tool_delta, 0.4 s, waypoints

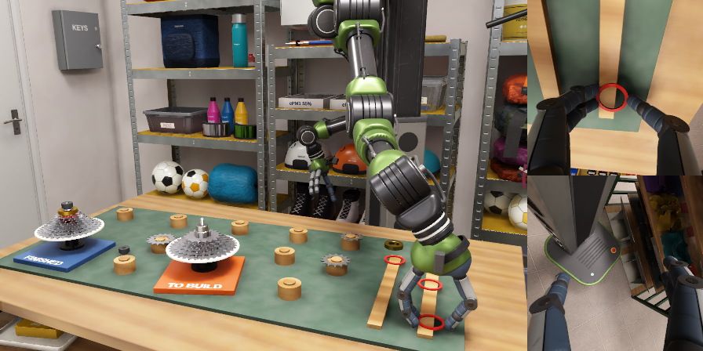R 219 508 1702, 8 82 -56, -58 -42 -70, 126, tips 0 -75 146, 12 74 147, -12 74 147. L 275 427 698, -2 100 0, 92 2 -39, 37, tips 0 25 145, 12 -29 146, -12 -29 146. Base. Camera 1352, 0 24 97, 100 2 0

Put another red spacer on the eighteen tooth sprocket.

R500500500i500500500m500500500 L491488449503495495485t500497500i500504499m500504499 B500500500
